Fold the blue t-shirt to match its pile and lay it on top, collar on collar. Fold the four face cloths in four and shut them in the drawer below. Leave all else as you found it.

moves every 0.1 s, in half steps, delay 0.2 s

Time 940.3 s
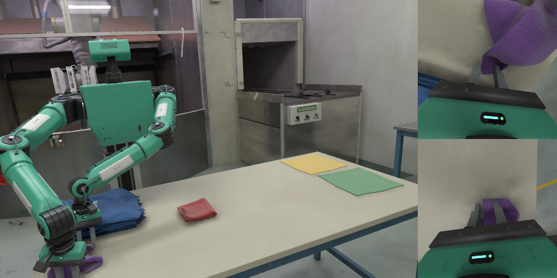C513 R385644431490599513401491489027e328554484 L380644473502598481417491445030e444562544

L499504502500500500497
R499502502500500500497
L499504502499500502497
R500502504500500500497
L501504503500500500497
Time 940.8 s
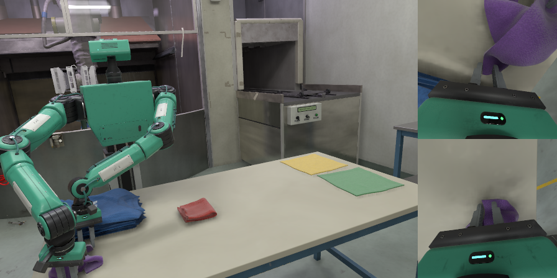C513 R385644431490599513401491489021e328554484 L381644473502598481417491445021e444562544

R499502502500500500497
L501504503500500500497
R500504504500500500497
L503504503500500500497
R500502504500500500497
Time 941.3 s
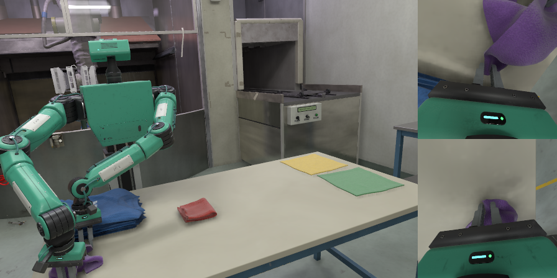C513 R384644430490599513401491489014e328554484 L380644473502598480417490445016e444562544

L502504505501500498497
R500502504500500500497
L503504503502500501497
R502504505501500498497
L503506503501500498497
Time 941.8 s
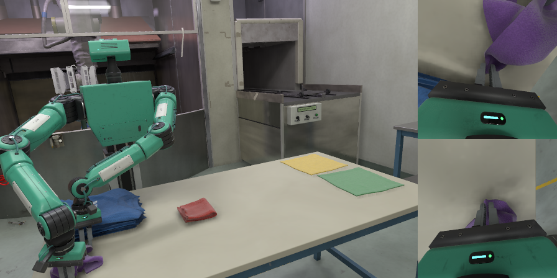C513 R384644431490599512401491489008e328554484 L380644473502598481417490445007e444562544

hold
R500504504
hold
R500504504502500501508
L503506503500500500508
hold
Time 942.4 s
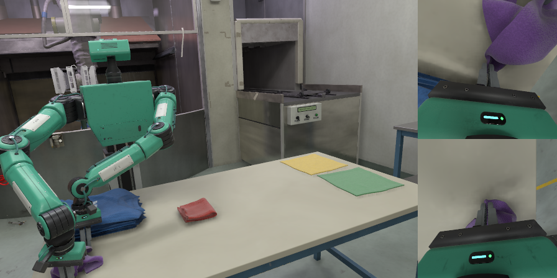C513 R384644431490599513401491489005e328554484 L380644473502598481417491445004e444562544

L503506503500500500508
hold
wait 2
R500504504500500500504 L503506503501500498504
hold
hold
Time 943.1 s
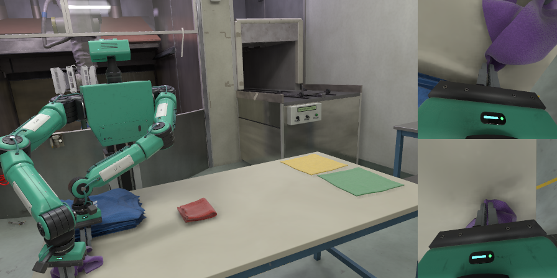C513 R385644431490599513401491489005e328554484 L380644473502598480417490445005e444562544

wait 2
R501494503 L503496503
R501484503499502497500 L506484502503502499500
R502466501498504495504 L508464501503508499500
R502450501498506495500 L510446502503510497500
R504434501498506495500 L512430502504512495500e511456489
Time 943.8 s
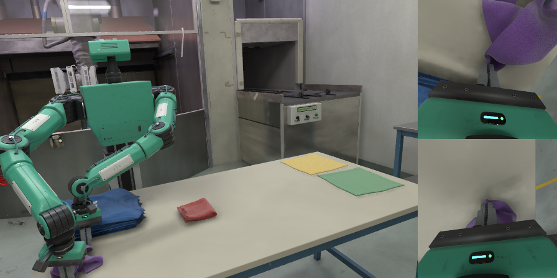C513 R385642430491599513401492490005e325552484 L381642472502598482416492446004e446560544

R504428501498508495500 L516424502506514496500
R502426501496508494500 L522422500506516496500
R502428501496510494500e481464495 L525424501506518496500
R504426501498512495500 L525424503506522496500
R503426503498512495500 L528428504505524498500
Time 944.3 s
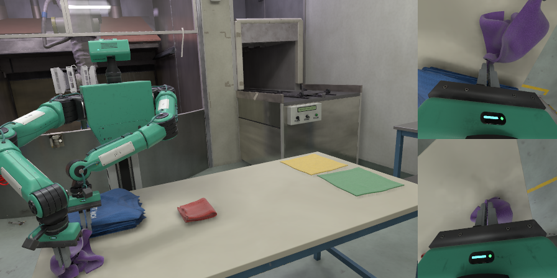C513 R385625430497599510400497497005e317542483 L385623472504599485409497458004e451548541

R505428504497516497500 L530434505503526499500
R507428505498522499500 L535436505503530499500e533462502
R512426509497524501500 L537438505504532500500
R513428511497524501500 L540440507504530500500
R514430514497522501500 L546444509504530500500
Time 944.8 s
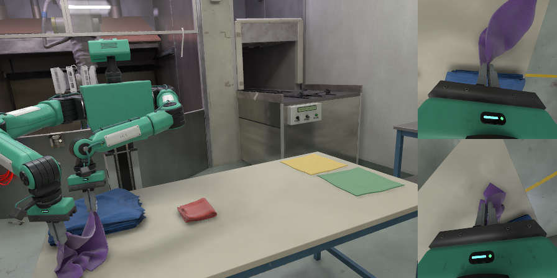C513 R386605430501600508401500513004e312533483 L393605472503599488402500481004e461538542

R518430515497522501500 L548444509504530501500
R521430517497524501500 L551446513504530501500
R523434519497526501500e513468499 L553448513503530499500
R525440520497526501500e518468498 L555452514503530499500
R526446523497526501500 L554456516504532500500
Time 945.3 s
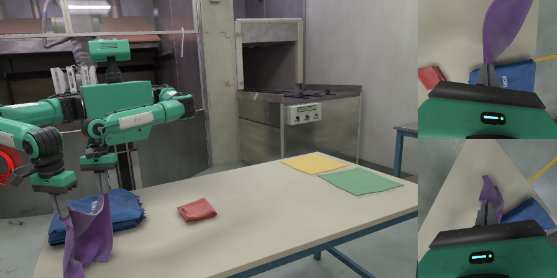C513 R391587433501600505406500535004e312524483 L406590475499600491400500510004e474531545

R529454530497528501500 L555460519504532500500
R535456537499528502500 L554462521504530501500
R539460545499526502500 L559464525503530499500e543478523
R543464550500522500500 L564464529503530499500
R542470554500522500500 L565464531503528499500
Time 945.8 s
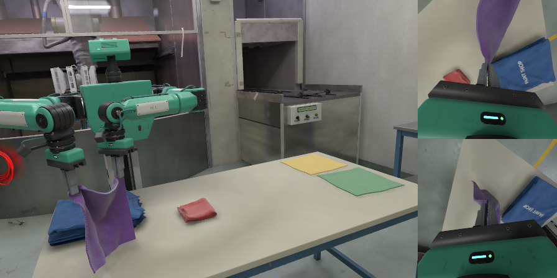C513 R399574441501600503418499557005e315517483 L420579479497600495407500538004e486525551

R542472554499522502500e530476501 L567468532503526499500
R541476556499520502500e530478501 L569470533501526498500
R541476556498518499500 L570472535501524498500
R542480559498518499500 L570474535503524499500
R542482559499520502500 L570476535503524499500
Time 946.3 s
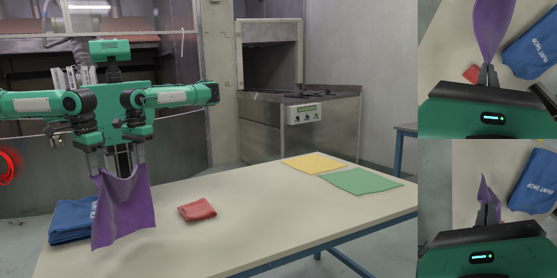C513 R410567455501600502431499572005e321512483 L438571486498600496420500560004e501522561

R542484559499520502500 L570476535503524499500
R542484559500518500500 L572478536501524498500e543492544
R542488559500518500500 L572482536501524498500e539492543
R539490560499520502500 L569484537503524499500e539498545
R539494560499518502500 L569486537503524499500e538502546
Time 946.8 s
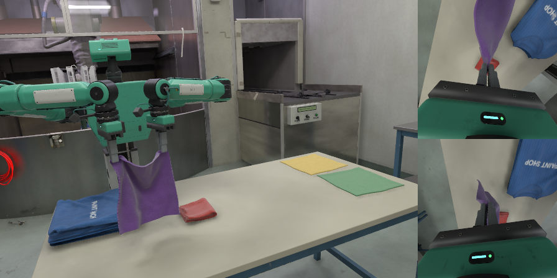C513 R422563470501600501444500583005e329508484 L458565495499600498436500576004e513520573

R540496558500514500500 L571490538501524498500e537502548
R542498559500510500500 L571494540501520498500e534502547
R541498561 L567496543501516498500e534506551
R539498560500504500500 L566498546500510500500e534506556
R539498560 L563498549500506500500
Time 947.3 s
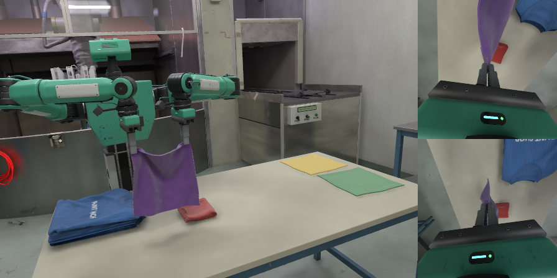C513 R433562486499600500456499590005e341506485 L477562505499600500453500588004e524520587

R539498560501504498500 L559498554500504500500
R538500559501504498500 L553500557501504498500
R538500559500504500500 L550500560503504499500
R538500559500504500500 L549502563502506501500
R538500559498504499500 L546502565
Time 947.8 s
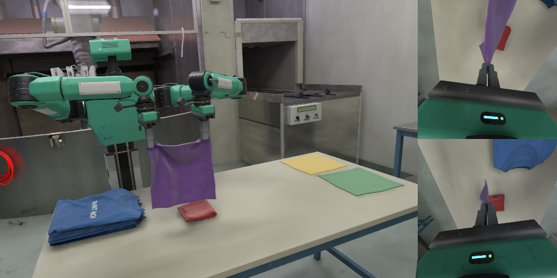C513 R444562502500600501459499591005e353504488 L494563519500600500457500590004e532522605

R537502561498504499500e550494521 L544502566500504500500e519502569
R537502561501504498500e552494522 L541502567501504498500
R534502558501504498500 L538502568501504498500
R530504552500504500500 L533502560500504500500
R524506543500504500500 L527504549500504500500
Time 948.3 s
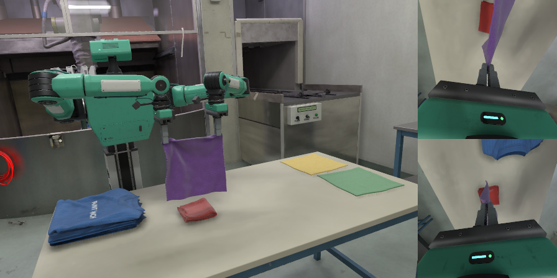C513 R455563518500600500462500592005e366502494 L507564537500600500461500592004e538523626

R518502532 L519502535
R509500521 L512500524
R503500510 L503498514
hold
hold
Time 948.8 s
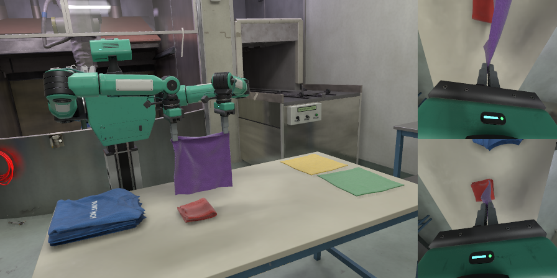C513 R461564527500600500463500593005e373503497 L513565547500600500463500593004e538525636

L498498499500502500500
L497498501
hold
hold
hold
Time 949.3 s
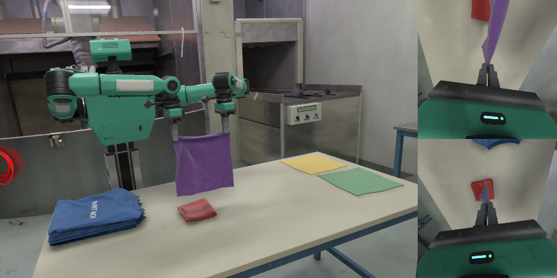C513 R461564527500600500463500593005e373503497 L513565548499600500463500593004e538525636

R496498500 L496498500
R494498500 L492498499
R494498500
R494498500
hold
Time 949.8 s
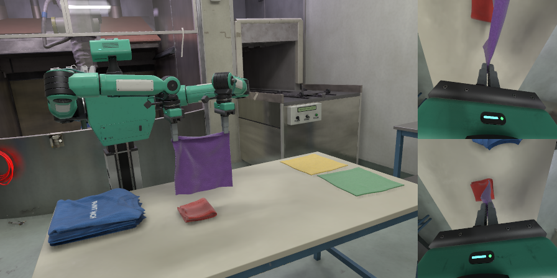C513 R461564527500600500463500593005e372503496 L512565548499600500463500593004e538525636

hold
hold
hold
hold
hold
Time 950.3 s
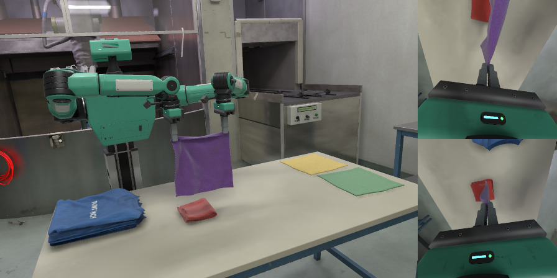C513 R461564527500600500463500593005e372503496 L512565547499600500463500593004e538525636

hold
hold
hold
hold
hold
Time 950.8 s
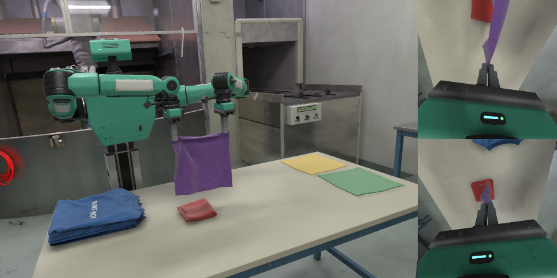C513 R461564527500600500463500593005e372503496 L512565547499600500463500593004e538525636

hold
hold
hold
hold
hold
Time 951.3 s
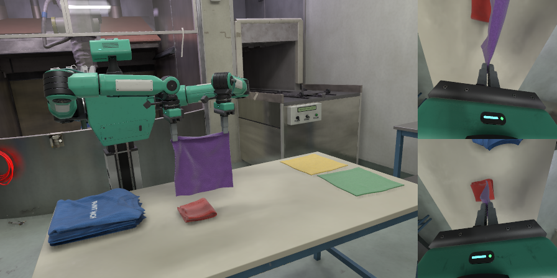C513 R461564527500600500463500593005e372503496 L512565547499600500463500593004e538525636

hold
hold
hold
hold
hold
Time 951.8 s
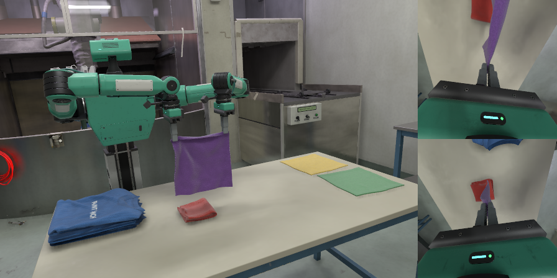C513 R461564527500600500463500593005e372503496 L512565547499600500463500593004e538525636

hold
hold
hold
hold
hold
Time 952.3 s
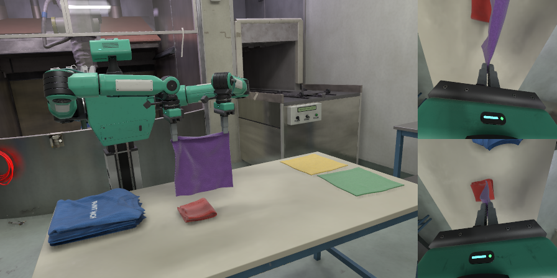C513 R461564527500600500463500593005e372503496 L512565547499600500463500593004e538525636

hold
hold
hold
hold
hold
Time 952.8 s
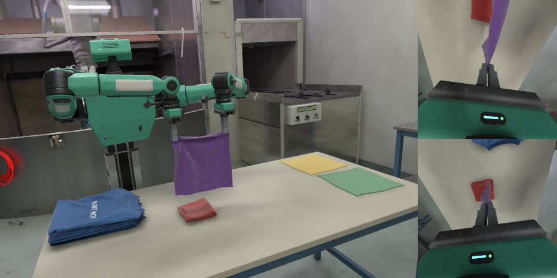C513 R461564527500600500463500593005e372503496 L512565547499600500463500593004e538525636

hold
hold
hold
hold
B500502500
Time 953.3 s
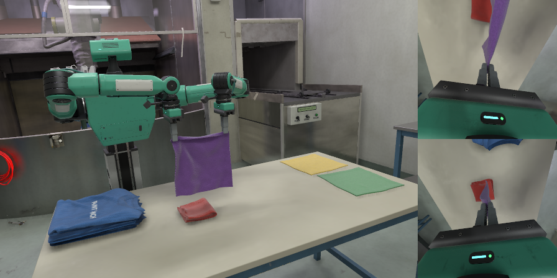C513 R461564527500600500463500593005e372503496 L512565547499600500463500593004e538525636

B501509500
B502518500
B503528500
B503537500
B504545500
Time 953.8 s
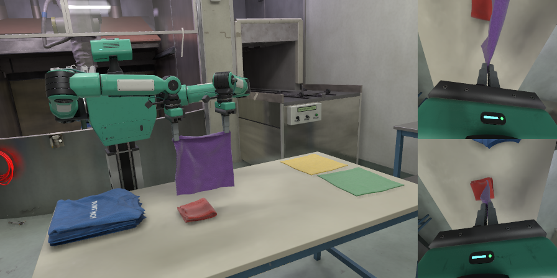C513 R465564528500600500463500593005e379503499 L516565549500600500463500593004e545525638

B505551500
B506557499
B506561499
B506564500
B506564500
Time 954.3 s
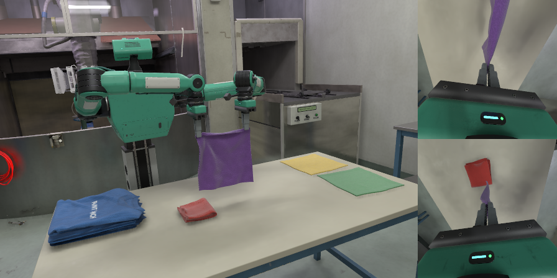C513 R490564538500600500464500593005e405503510 L542565559500600500464500593004e572525649

B506564500
B506562500
B506559500
B505553500
B504547500
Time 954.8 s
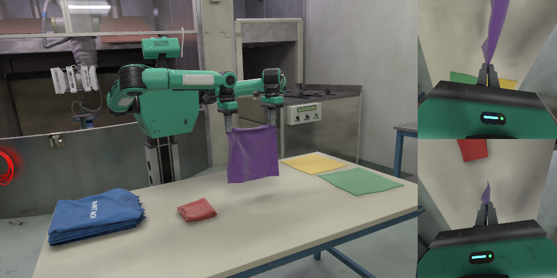C513 R523564551500600500464500593005e437503522 L574565572499600500464500593004e603525661

B504540500
B503531499
B502522499
B501512500
hold
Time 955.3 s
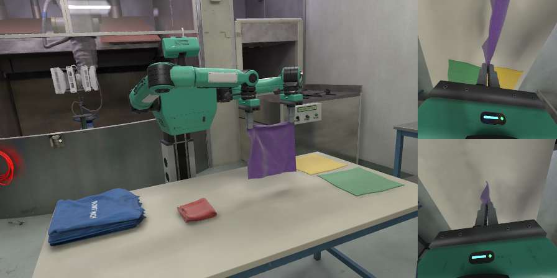C513 R543564559500600500464500593005e454503529 L595565580499600500464500593004e622525668

hold
hold
hold
hold
hold
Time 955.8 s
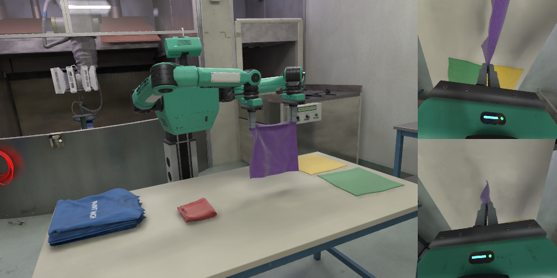C513 R544564560500600500464500593005e456503530 L595565580500600500464500593004e623525669

hold
hold
hold
hold
hold
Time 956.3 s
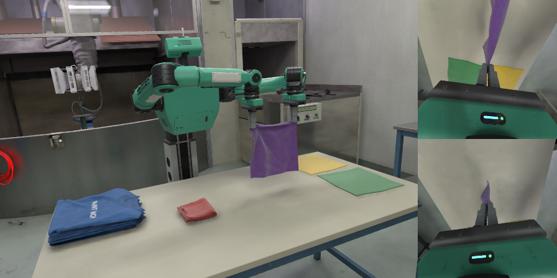C513 R544564560500600500464500593005e456503530 L596565581499600500464500593004e623525669

hold
hold
hold
hold
R493502506 L495502507
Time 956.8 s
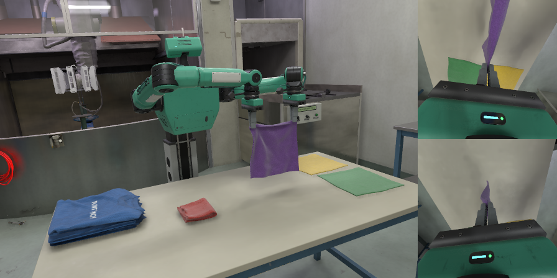C513 R545564560500600500464500593005e456503530 L596565581499600500464500593004e623525669

R491508512 L493506512
R488514521 L492512522
R484520526 L489520528
R480528529 L488528532
R480536529 L490536533
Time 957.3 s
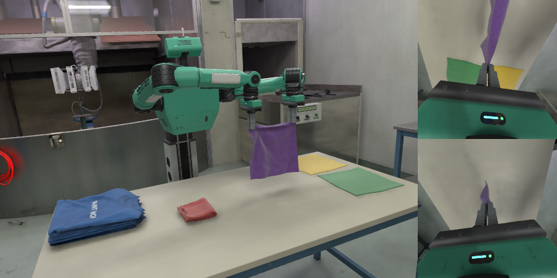C513 R543567563500600500464500593005e456504530 L595568584500600500464500593004e623526673

R485544522 L493544523
R489550511502498501500 L496548509503500499500
R498550495504498501500 L501548492504500500500
R504546478504500501500 L506544479504500500500
R508542469504502501500 L511540470504500501500
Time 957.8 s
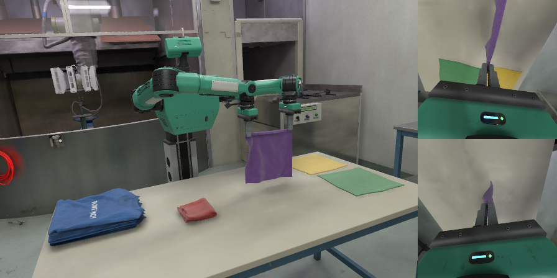C513 R540579568500600501463499593005e456510528 L594579589499600501464499593004e623530676

R508538467504500501500 L512536468504500501500
R511536466504500501500 L513534466504500500500e499504457
R511536466504500501500 L513534466504500500500
R510536463504500501500 L513534464
R510536463504500501500 L511536466504500501500
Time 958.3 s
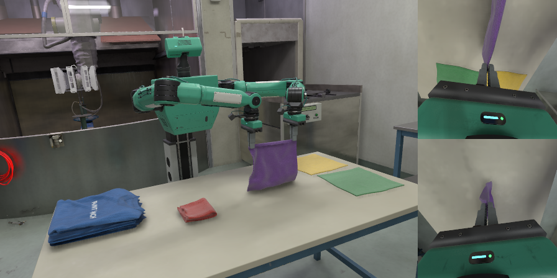C513 R544590560498600505463495593005e457519527 L597590581498600505463494593004e623533666

R512534464504500501500 L512534464504500501500
R512534462506500502500 L513532464504500500500
R512534462 L513532464504500500500
R512534462504500501500 L512532464504500501500
R512532462504500501500 L512532464504500501500
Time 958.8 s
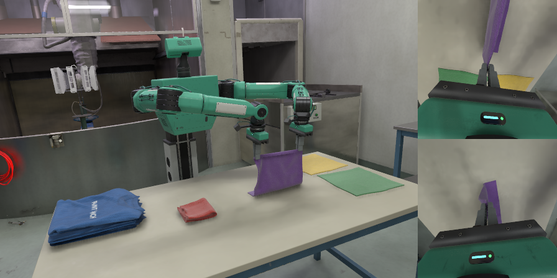C513 R547600550496600509463490592005e459527528 L601600571496600509463490593004e621537655

R510532461506500502500 L513532464504500500500
R510534461 L513532464504500500500
R512536464 L512532464
R512534464500500500500 L511534466
R512534464 L513536466
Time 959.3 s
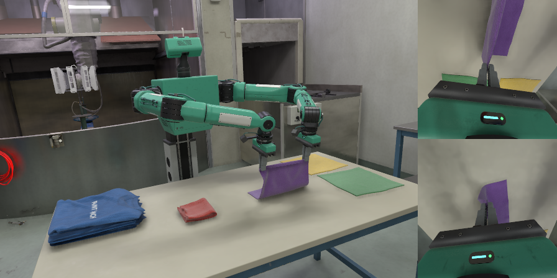C513 R551610539495599513463486592005e463535530 L605610560494599513464486592004e618541644

R512536464 L513536464498500499504e482516457
R512536464 L511534466e481514454
R508532467 L509530469
R505528474 L509524476501500498500
R505518481 L506516483
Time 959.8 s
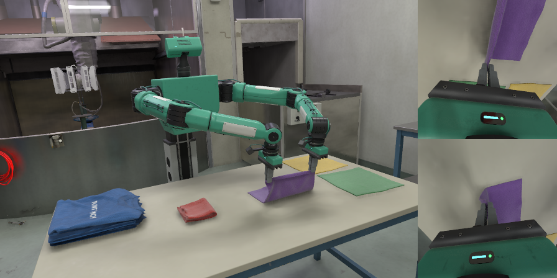C513 R556620530495599513463486592005e468542534 L609620551494599513464486592004e614546634

R502510488 L502510490
R500504496 L500504496
hold
R496498500
hold
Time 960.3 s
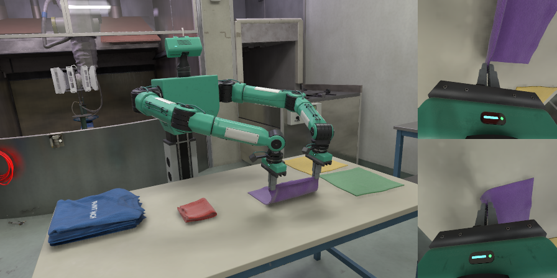C513 R557624526495599513463486592005e471545536 L611624547495599513463486592004e612547631

L497498503
R496496505498500499500 L496498505496500499500
R495498509494500498500 L496498509494500498500
R494498511489500496500 L494498517491500495500
R492498514485498494500 L492498521486498492500
